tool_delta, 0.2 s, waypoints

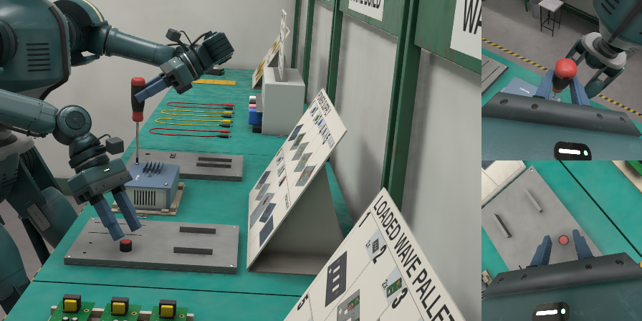R -182 453 1124, 51 82 -26, -45 0 -89, 42. L -215 284 1519, -82 52 -22, -26 -1 97, 33. Base. Camera 508, 1 27 96, 100 -5 0

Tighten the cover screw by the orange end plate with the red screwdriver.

R500500501500500500500 L494500504495499503468 B500500500
